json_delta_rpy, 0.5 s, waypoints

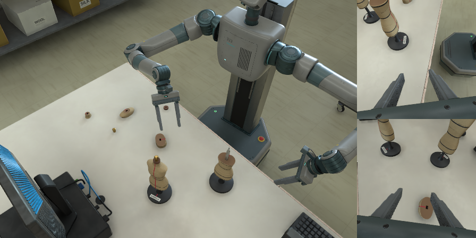R 597 -51 863, 34 49 -80, 82 -57 0, 78. L 486 488 852, 13 -55 -83, -97 -24 0, 67. Base. Camera 1288 579 2048, -49 -41 -77, -65 76 0

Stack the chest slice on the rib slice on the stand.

{"right": {"position": {"x": 17.5, "y": -60.1, "z": -72.5}, "rotation": {"roll": 0.0, "pitch": 0.1, "yaw": -2.5}}, "left": {"position": {"x": 0.1, "y": 0.0, "z": -0.1}, "rotation": {"roll": 0.1, "pitch": 0.0, "yaw": 0.0}}, "base": {"forward": 0.0, "left": -0.2, "turn_left": 0.0}}
